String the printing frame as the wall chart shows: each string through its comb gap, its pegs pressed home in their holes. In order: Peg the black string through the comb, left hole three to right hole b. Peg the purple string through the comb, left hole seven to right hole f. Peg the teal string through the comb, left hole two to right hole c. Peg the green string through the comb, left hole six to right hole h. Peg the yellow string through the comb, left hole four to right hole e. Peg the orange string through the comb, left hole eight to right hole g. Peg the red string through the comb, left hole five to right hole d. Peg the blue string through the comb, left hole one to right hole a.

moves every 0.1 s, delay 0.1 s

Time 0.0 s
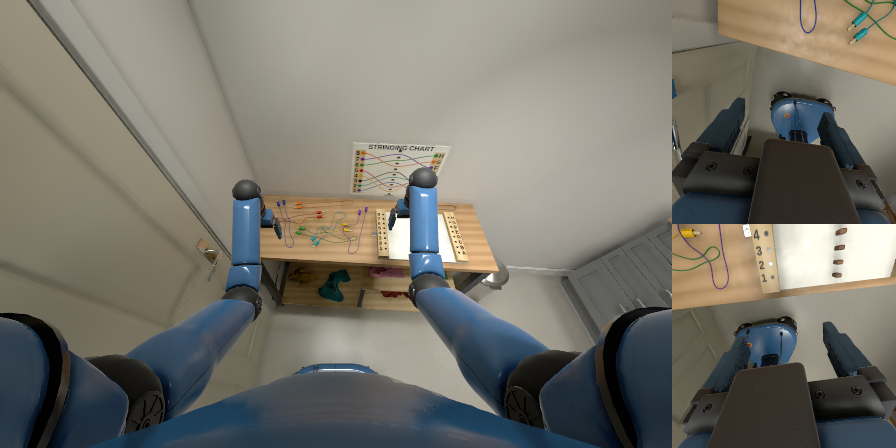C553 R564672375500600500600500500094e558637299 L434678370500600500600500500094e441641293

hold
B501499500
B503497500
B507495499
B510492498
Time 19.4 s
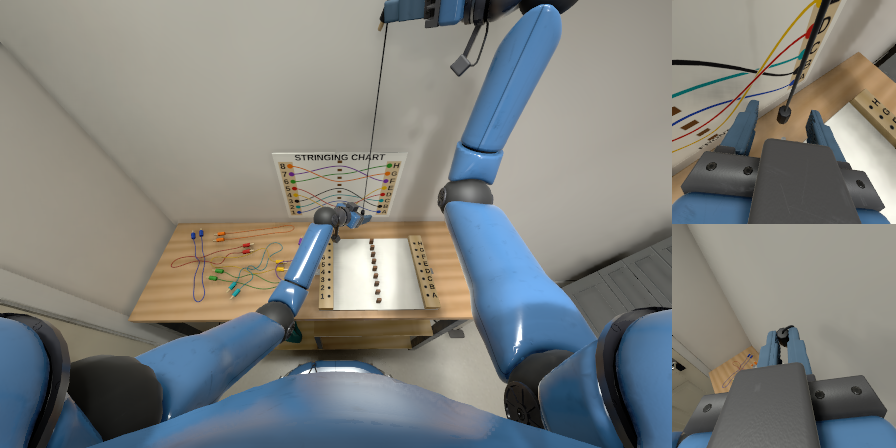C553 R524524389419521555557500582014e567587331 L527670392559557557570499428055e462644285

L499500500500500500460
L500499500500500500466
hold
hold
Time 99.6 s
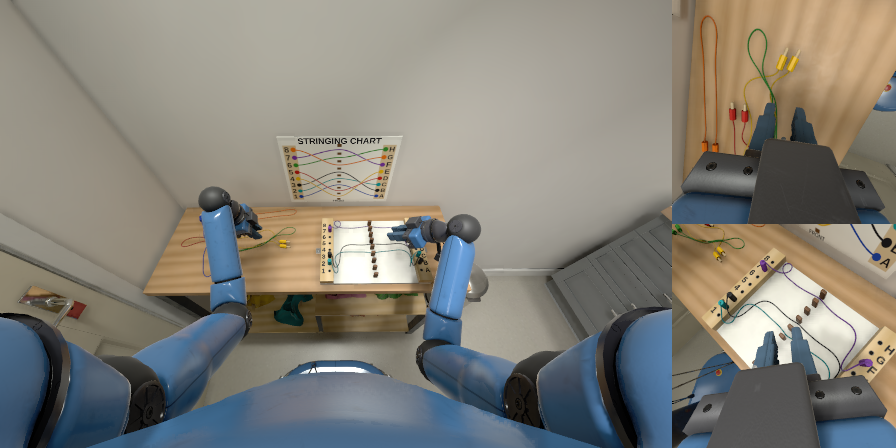C553 R546656357444571544562500579020e559653265 L424669368510598519512518402024e435645286

L457509493490500529500
L465508488488499528500
L465506488488499524500
L462504490489500519500
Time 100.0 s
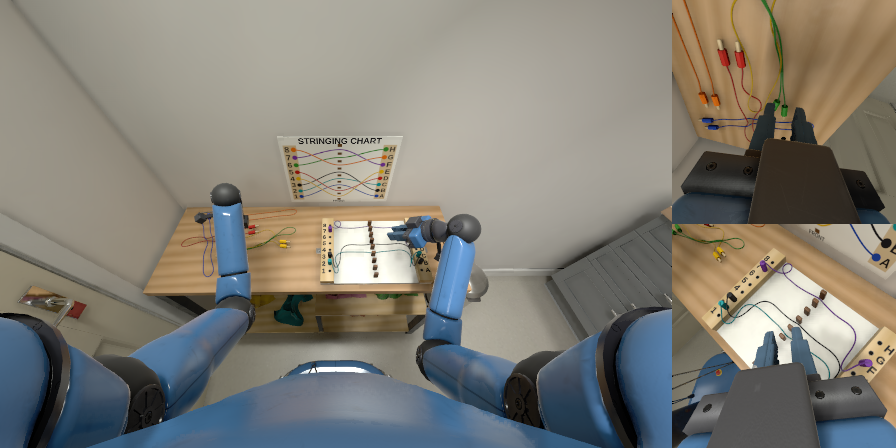C553 R546656358444571544562500579020e559653265 L406672364470595503508505400024e437644289

L463504494494501508500
L469504498498501499500
L482502500
L494501500500500499500
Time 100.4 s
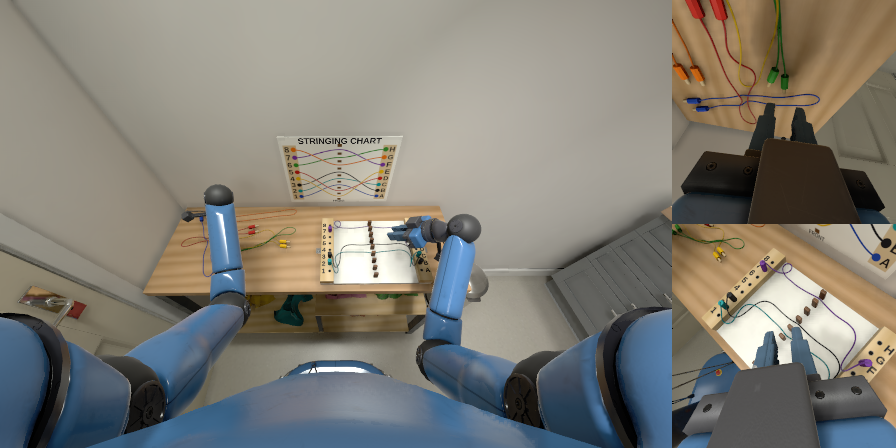C553 R547656358444571544562500579020e560653265 L394673363465594497507500400024e434642290

hold
hold
hold
hold
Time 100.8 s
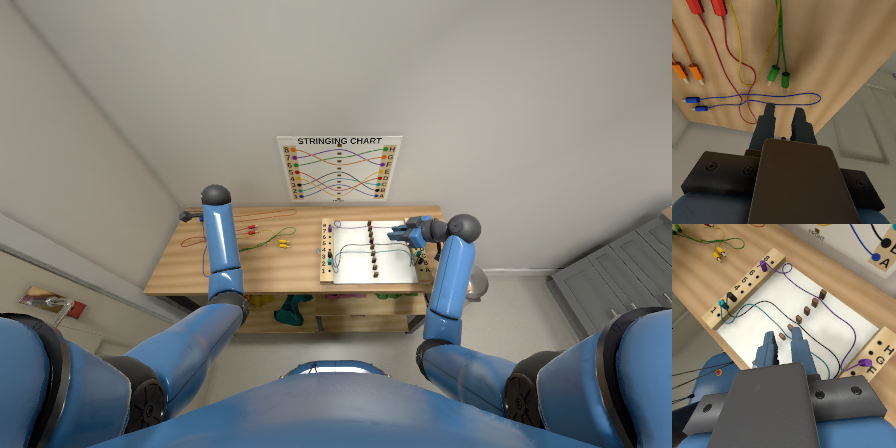C553 R546656358444571544562500579020e559653265 L393673363465594498507500400024e433642290

hold
hold
hold
L493507498499498505500
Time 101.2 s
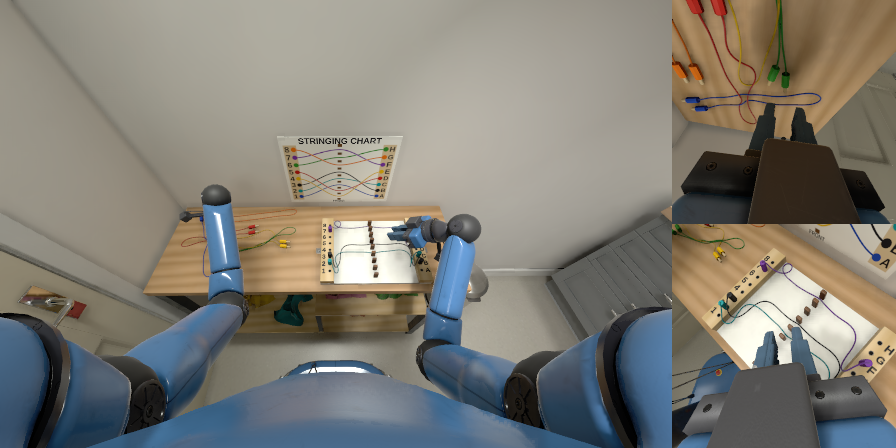C553 R547656358444571544562500579020e559653265 L393673363465594498507500400024e433642290

L485514497499496509500
L481520497498494512500
L479524496498494514500
L482528497499495512500
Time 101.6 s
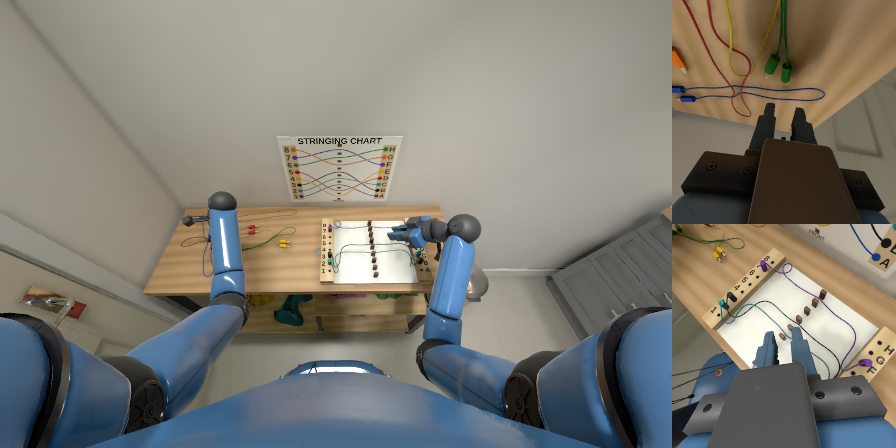C553 R547656358444571544562500579020e559653265 L386682361450586492515499401024e434643289

L488530498499497509500
L494527499
L499524499
L500518499
